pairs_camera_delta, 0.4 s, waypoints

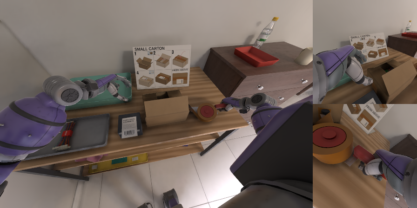R 429 46 678, 0 65 76, -33 -72 61, 0, tips 39 66 105, 19 37 84, 5 33 73, -8 28 70. L -136 -56 475, 56 40 72, -2 88 -47, 60, tips 15 -9 125, 24 -85 125, 6 -85 125, -10 -40 66. Base. Head -22 50. Camera 566, 0 -64 -77

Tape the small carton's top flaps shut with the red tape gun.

R: position x=+0 y=-3 z=-4 rotation rx=+0.0 ry=-0.3 rz=+0.3 thumb thumb_x=+3 thumb_y=+5 thumb_z=-3 index index_x=-1 index_y=-2 index_z=-2 middle middle_x=-1 middle_y=+1 middle_z=-4 ring ring_x=-1 ring_y=+2 ring_z=-5 | L: position x=+0 y=+0 z=+0 grip=-1 thumb thumb_x=+0 thumb_y=+0 thumb_z=+0 index index_x=+0 index_y=+0 index_z=+0 middle middle_x=+0 middle_y=+0 middle_z=+0 ring ring_x=+0 ring_y=+0 ring_z=+0 | base forward=+0 left=+0 turn_left=+0.0
